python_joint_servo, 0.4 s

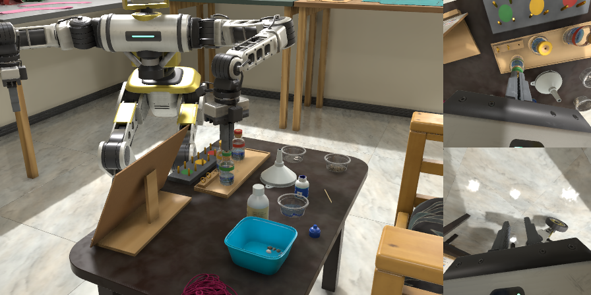R joints 74 77 -63 118 -88 102 -79, 361 -339 173, 1 0 -100, -86 -50 0, 30. L joints 101 49 -108 84 98 -81 75, 507 296 120, 0 0 -100, -67 74 0, 2. Torso joints 32. Base. Camera 1608 360 586, -92 -7 -39, -7 100 -1
right.servo_j([1.292, 1.339, -1.095, 2.067, -1.536, 1.780, -1.384])
right.gripper.move(0.030)
left.servo_j([1.761, 0.859, -1.882, 1.465, 1.714, -1.416, 1.309])
left.gripper.move(0.002)
torso.move(0.032)
base.move(0.000, 0.000, 0.000)

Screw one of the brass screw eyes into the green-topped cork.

right.servo_j([1.290, 1.338, -1.097, 2.067, -1.539, 1.778, -1.385])
left.servo_j([1.715, 0.866, -1.829, 1.461, 1.687, -1.434, 0.338])
left.gripper.move(0.000)
torso.move(0.033)
